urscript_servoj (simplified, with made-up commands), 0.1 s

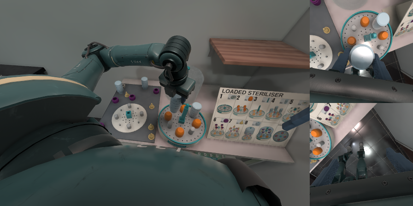R joints 106 52 -87 112 -75 101 -118, 404 -213 358, 0 0 -100, 0 -100 0, 110. L joints 80 47 -70 133 -106 101 77, 388 151 292, 33 -2 -94, -7 -100 -1, 50. Torso joints 491. Base. Head 36 49. Camera 92 47 596, 53 39 -75, 59 -80 0
right: servoj([1.8470, 0.9130, -1.5103, 1.9564, -1.3053, 1.7629, -2.0671])
right: rq_move(0)
left: servoj([1.3954, 0.8191, -1.2166, 2.3142, -1.8498, 1.7555, 1.3367])
left: rq_move(139)
set_torso([0.491])
set_base([0.000, 0.000, 0.0000])
set_head([0.6356, 0.8495])

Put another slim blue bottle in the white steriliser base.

right: servoj([1.8486, 0.9124, -1.5090, 1.9542, -1.3027, 1.7648, -2.0680])
left: servoj([1.4184, 0.6396, -1.2524, 2.2236, -1.8795, 1.7584, 1.3440])
left: rq_move(148)
set_torso([0.490])
